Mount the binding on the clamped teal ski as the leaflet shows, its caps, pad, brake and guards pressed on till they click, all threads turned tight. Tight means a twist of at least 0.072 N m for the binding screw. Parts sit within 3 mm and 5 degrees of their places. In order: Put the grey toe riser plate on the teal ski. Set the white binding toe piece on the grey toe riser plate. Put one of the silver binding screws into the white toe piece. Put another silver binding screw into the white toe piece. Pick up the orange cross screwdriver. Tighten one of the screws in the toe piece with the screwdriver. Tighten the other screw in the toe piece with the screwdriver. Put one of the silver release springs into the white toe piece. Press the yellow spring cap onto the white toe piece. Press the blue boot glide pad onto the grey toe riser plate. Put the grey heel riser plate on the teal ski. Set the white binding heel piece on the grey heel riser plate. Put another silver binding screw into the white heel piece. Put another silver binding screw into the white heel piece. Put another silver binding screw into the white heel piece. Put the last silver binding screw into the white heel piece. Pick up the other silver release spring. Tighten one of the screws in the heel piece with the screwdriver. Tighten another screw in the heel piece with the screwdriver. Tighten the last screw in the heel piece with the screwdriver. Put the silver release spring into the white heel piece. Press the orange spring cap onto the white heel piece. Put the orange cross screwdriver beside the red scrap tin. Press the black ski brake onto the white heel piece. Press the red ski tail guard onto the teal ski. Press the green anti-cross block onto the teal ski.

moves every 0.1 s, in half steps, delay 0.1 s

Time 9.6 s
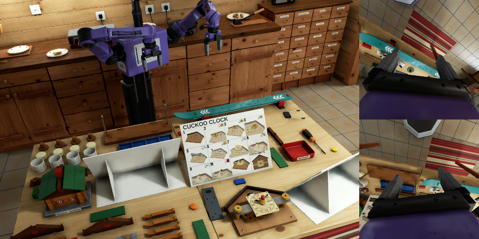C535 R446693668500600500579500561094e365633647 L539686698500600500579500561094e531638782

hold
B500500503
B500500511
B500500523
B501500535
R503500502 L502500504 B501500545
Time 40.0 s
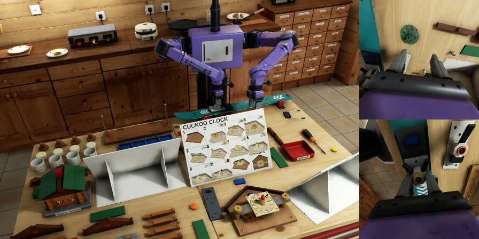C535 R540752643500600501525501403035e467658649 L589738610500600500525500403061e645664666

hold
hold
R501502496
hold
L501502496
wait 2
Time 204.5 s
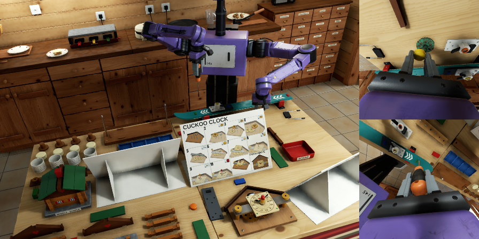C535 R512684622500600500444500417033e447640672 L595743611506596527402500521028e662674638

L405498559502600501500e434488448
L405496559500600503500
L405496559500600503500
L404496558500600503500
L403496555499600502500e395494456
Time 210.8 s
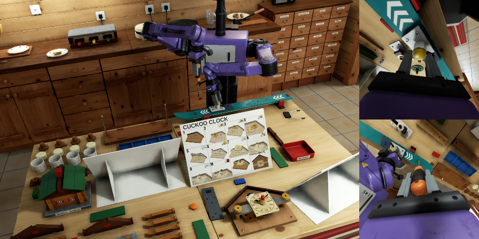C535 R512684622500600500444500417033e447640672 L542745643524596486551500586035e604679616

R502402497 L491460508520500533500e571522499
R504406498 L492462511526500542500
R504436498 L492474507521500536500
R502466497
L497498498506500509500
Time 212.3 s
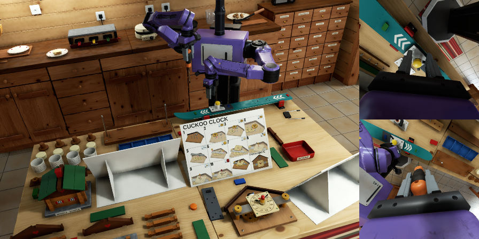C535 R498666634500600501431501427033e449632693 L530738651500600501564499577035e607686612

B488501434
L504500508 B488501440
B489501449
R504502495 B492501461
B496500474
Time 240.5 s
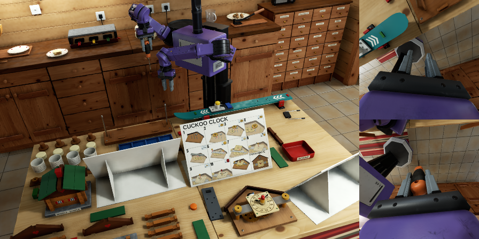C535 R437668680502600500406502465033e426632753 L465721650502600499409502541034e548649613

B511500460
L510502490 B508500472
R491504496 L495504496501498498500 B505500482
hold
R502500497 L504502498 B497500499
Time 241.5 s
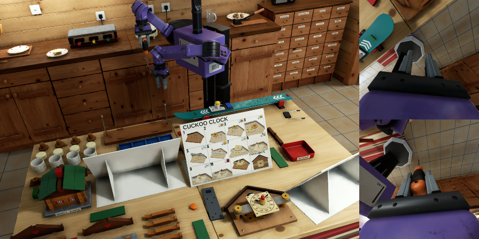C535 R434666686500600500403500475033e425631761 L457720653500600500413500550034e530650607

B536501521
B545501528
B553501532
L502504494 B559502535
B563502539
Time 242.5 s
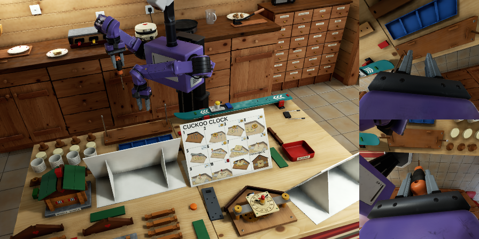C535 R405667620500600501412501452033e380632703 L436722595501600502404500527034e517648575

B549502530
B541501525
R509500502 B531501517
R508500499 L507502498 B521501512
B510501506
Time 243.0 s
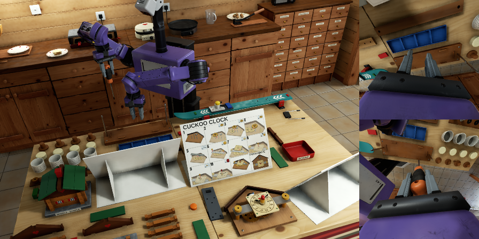C535 R397667595500600501417501444033e362632671 L431721573501600501401501517034e512647558

hold
hold
hold
hold
hold
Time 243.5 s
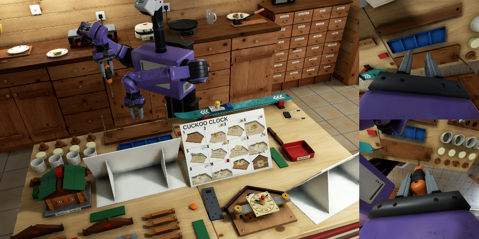C535 R397666597500600500417500444033e361632671 L430720575501600500401501517034e512647558

hold
hold
hold
hold
hold
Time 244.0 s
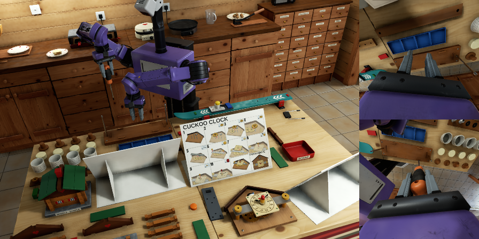C535 R398666596500600500417500444033e361632670 L430721574501600501401501517034e512647558

hold
hold
L503464502500500500535
L503424502500498500500
L508386496500490500500
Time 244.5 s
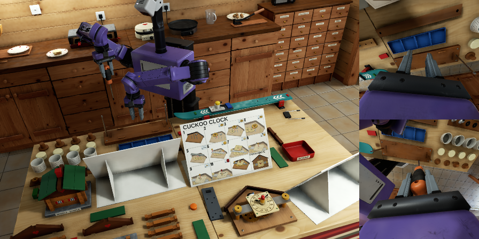C535 R397666596500600501417500444033e361632670 L431718574501600501401501517051e512647558

L515374486502478501500e522460527
L539390462504452501500
L562418434506428499500
L582452409507410500500
L593476397507400500500
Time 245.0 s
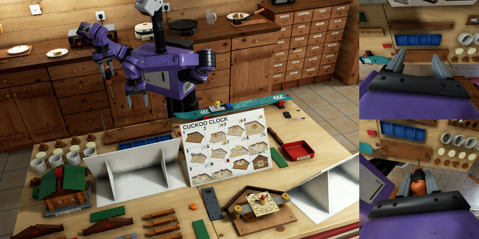C535 R397666596500600500417500444033e361632671 L437696566500600503401500488069e521639564

L596492392508398503500e576522505
L596500392508396503500e570530503
L596504390506398505500
L596506390505398504500
L596504387504398505500
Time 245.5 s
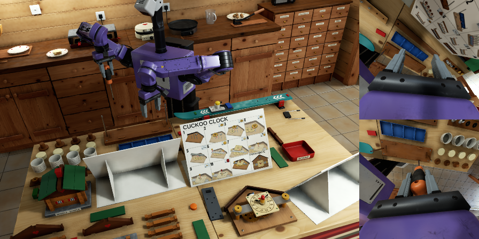C535 R397666596500600500417500444033e361632671 L455694544493600506434500425069e540642568

L597504388504396505500
L598504386501396506500e534524505
L598504386501396506500e525522504
L600504385498396506500e516516502
L600504385498396506500e507510500
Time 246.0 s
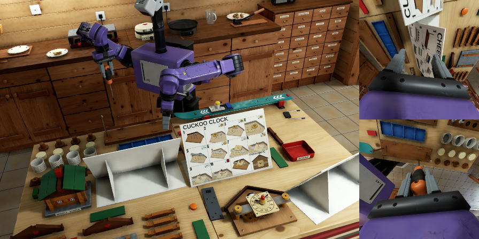C535 R398666596500600500417500444033e361632671 L474694521485599501501501400069e552648571

L601504383496396505500e498502496
L602504384496396505500
L604504386495396504500
L604504386492396504500
L604504386490396503500
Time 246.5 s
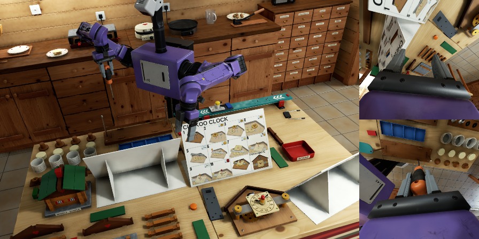C535 R398666596500600500417500444033e361632671 L494694497485598488567501426069e555650572

L606510387490398503500e447484470
L601530393490398500500e441492463
L591556406490398500500e437500457
L569592432491410498500e446510459
L547618458491426498500e455516463
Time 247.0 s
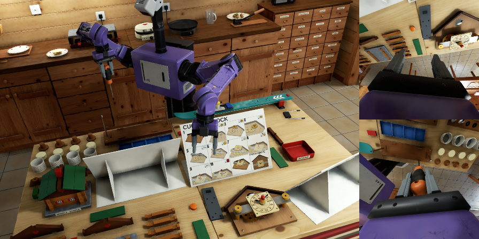C535 R398666596500600500417500444033e361632671 L513699474497597476599501490069e549648569

L528638483494452498500e467528465
L515646496e474536465
L508648503e477544465
L506650505e473548462
L506650505e469552461
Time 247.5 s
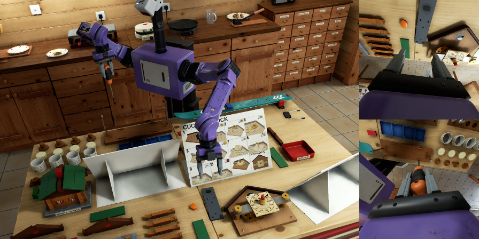C535 R398666596500600500417500444033e361632671 L517730470504596474599500517069e546655563

L505648506e463556459
L505634506e462556461
L504612508
L502574507
hold
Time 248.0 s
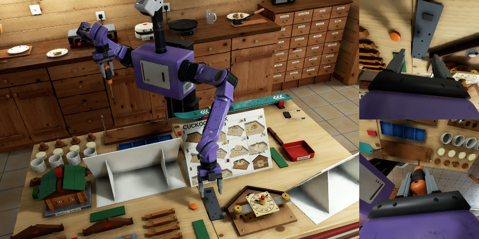C535 R398666596500600500417500444033e361632671 L518754470504596474599500517069e543662559

L504514505
hold
hold
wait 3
L504498508
L504496511
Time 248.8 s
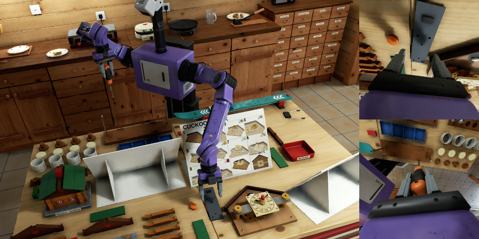C535 R398666596500600501417500444033e361632671 L518757470504596473599500516069e542664558

hold
hold
hold
hold
L506522505
L511546506
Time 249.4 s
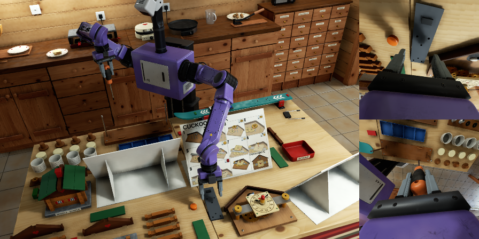C535 R398666596500600500417500444033e361632671 L518757471504596473599500516069e542664558

L511556506498498499500
L509552504
L505540504
L504530505
hold
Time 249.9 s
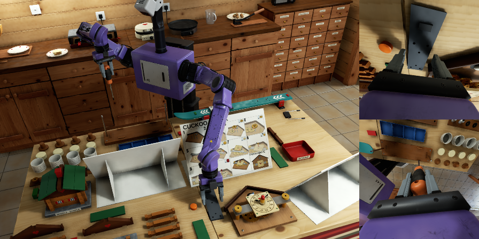C535 R398666596500600500417500444033e361632671 L519766471505596473598500517069e540668556

L501508506500500500500
hold
hold
hold
L504498505500500500460
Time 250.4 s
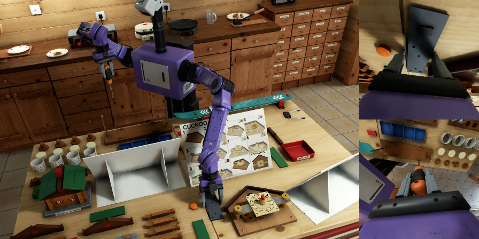C535 R398666596500600500417500444033e361632671 L519769471505596473599500517069e539669555

L504498505500500500460
L504498505500500500460
L502500504500500500490
L502500504500500500490
L502500504500500500490
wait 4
L504462505
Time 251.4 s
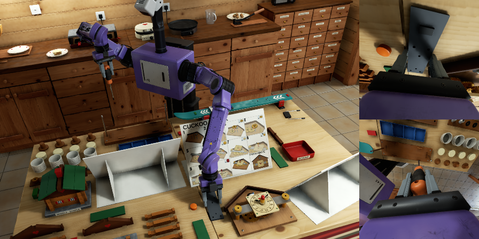C535 R398666596500600500417500444033e361632671 L519769471505596473599500517055e539669555

L502424504e510478510
L500386503
L504368505
L502360507
L502356507
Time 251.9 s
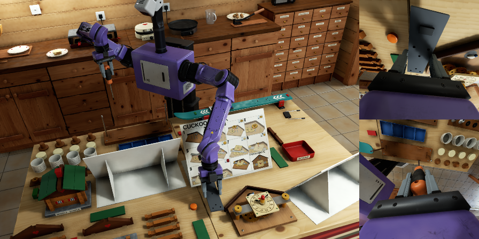C535 R398666596500600501417500444033e361632671 L519751471505596473599500517055e544663559

L504356505e498458516
L504356505e493462512
L505358504e487464510
L504356505e478462506
L501358506e471460505
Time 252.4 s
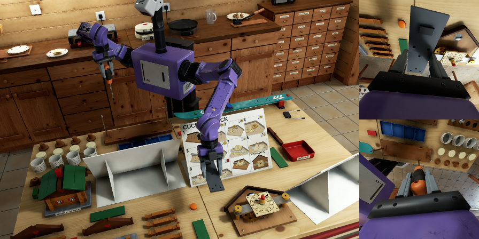C535 R398666596500600501417500444033e361632671 L519722471505596473599500517055e548653565

L496360512e466460505
L477372530e467456510
L456390552e472452517
L433420575e478452523
L418446591e481452526
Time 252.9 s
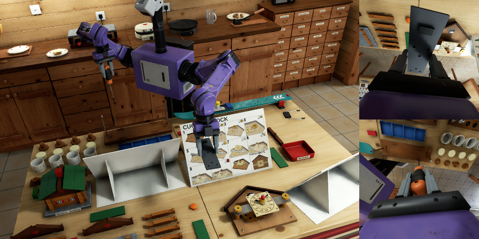C535 R398666596500600501417500444033e361632671 L514696476505596473599500517055e546644570

L410466600e479454527
L406476604500500500500e473456525
L406482604e468458523
L405484606e462458521
L405484606e454456518
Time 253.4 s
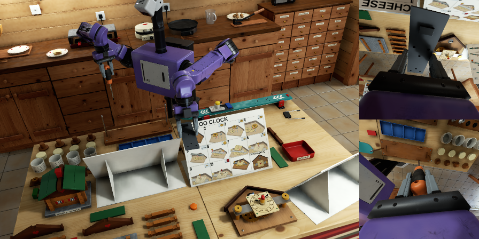C535 R398666596500600501417500444033e361632671 L495689495505596472599500517055e546634579

L403486605e450456517
L403486605e442458517
L403486605e438460516
L403486605e434464515
L404480603e434466515
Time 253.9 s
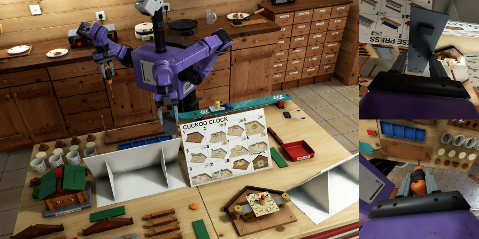C535 R398666596500600501417500444033e361632671 L474686516506596473598499517055e540625585

L414480593e438474509
L428482579e451486495
L455488553e465498483
L478498529
hold
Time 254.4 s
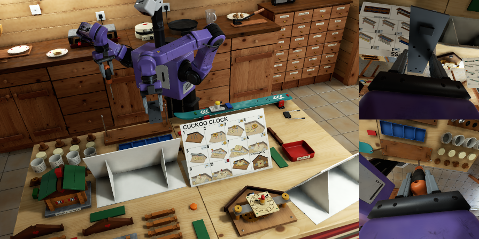C535 R397666596500600500417500444033e361632671 L459682532505596472599499517055e532620589

hold
hold
L502500504
B500500502
B500500509
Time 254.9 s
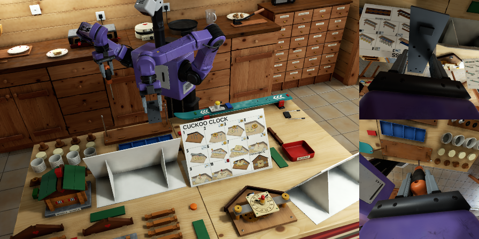C535 R398666596500600500417500444033e361632671 L458683532505596473599500517055e532620589

B501500520
B501500531
L508502499 B501500539
B500500548
B500500556
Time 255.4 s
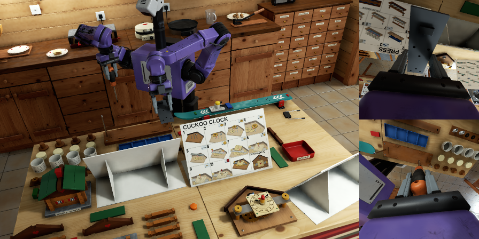C535 R405666588500600501424500435033e362632661 L473683531508596473596500527055e538620594

R505500504 B500500563
B501500569
L505500504 B501500574
R504502501 B500500577
B500501579
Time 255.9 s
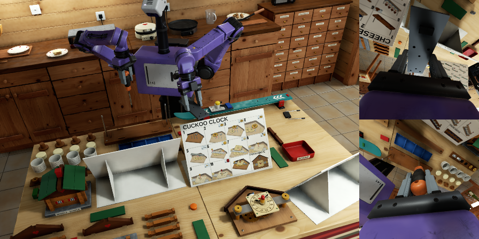C535 R428666574500600501442500418033e367632634 L508683535514596476586500551055e555621612

B500501581
B500501580
B499501577
B500501574
B500501571
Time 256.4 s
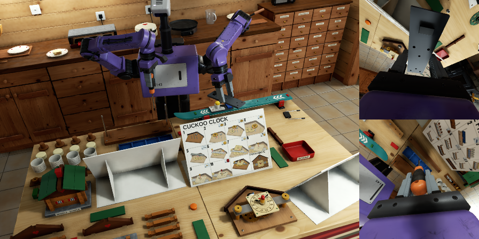C535 R461666564500600501472500404033e386632599 L549683554521596482565500576055e569621645

B499501564
B499501558
B499502554
B500502543
L539520492 B500502531
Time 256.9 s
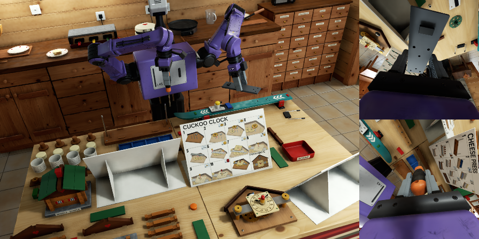C535 R481666565501600500493500400033e408631582 L569682573525596487548500588055e575622664

R517502498 B500502520
L490494503 B499502510
R478496503 L479490502 B495502504
B485502508
B471501519
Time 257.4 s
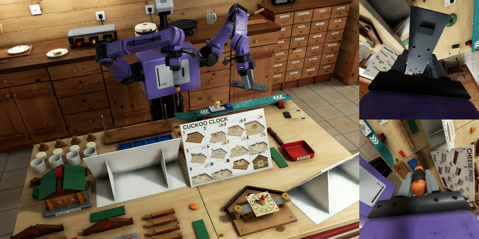C535 R484666567500600500496500400033e410631580 L572682578525596487545500589055e575622668

L512504507 B458500534
R514492521 L513498522 B448499543
L506494525 B443498545
B442497545
B447497541
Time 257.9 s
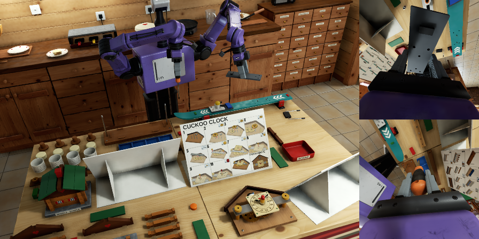C535 R486666594499600500505500400033e410631597 L572682612526596489537501593055e566622698

B455497534
B467498525
B482498515
R493512470 L493506470 B494498503
B495498485
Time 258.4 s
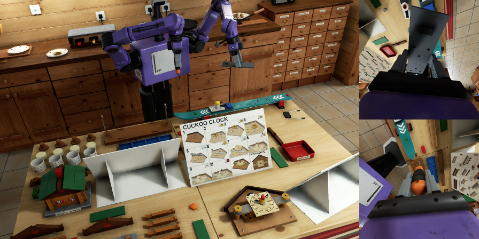C535 R486666613500600499514499401033e406633610 L570682639527596491528501596055e553621722

B489499465
R503498510 L504500508 B481499450
L502492524 B477500439
L509492532 B474500432
B473500431
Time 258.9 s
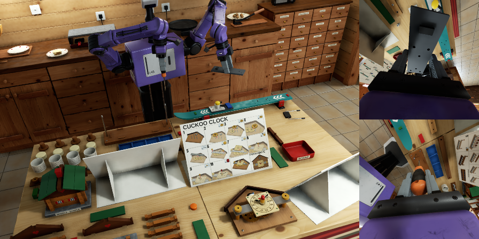C535 R464667612501600501498501400033e393632624 L551682625526596489543499590055e553622719

R512500501 B474500434
B478500439
B482500449
B488499464
L488496503 B494499482
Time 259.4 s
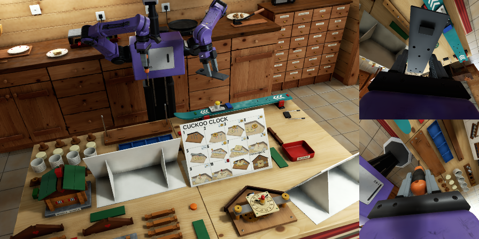C535 R440667624500600501476501403033e366632652 L528683617522596483562500579055e544620706

R518496506 L518502506
hold
R518500496 L517506498
hold
hold
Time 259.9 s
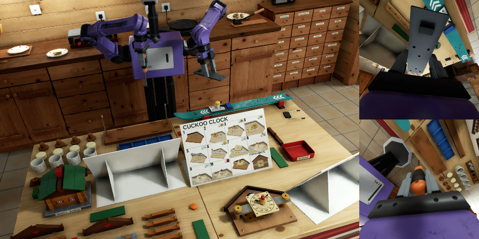C535 R440667625499600501475500403033e363632656 L528683617521596483563500578055e544621705

hold
hold
hold
hold
hold
